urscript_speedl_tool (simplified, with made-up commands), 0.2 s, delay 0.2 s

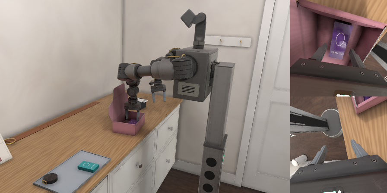R 133 547 1764, 12 93 -34, -88 26 40, 76. L -67 648 1627, 0 100 0, 96 0 -27, 71. Base. Camera 708, 1 28 96, 100 -4 0

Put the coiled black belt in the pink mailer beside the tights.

right: speedl(in_tool([0.000, 0.000, 0.000, 0.00, 0.00, 0.00]), a=5)
right: rq_move(78)
left: speedl(in_tool([-0.163, 0.004, -0.090, 0.02, -0.17, 0.10]), a=5)
left: rq_move(50)
set_base([0.000, 0.000, 0.00])
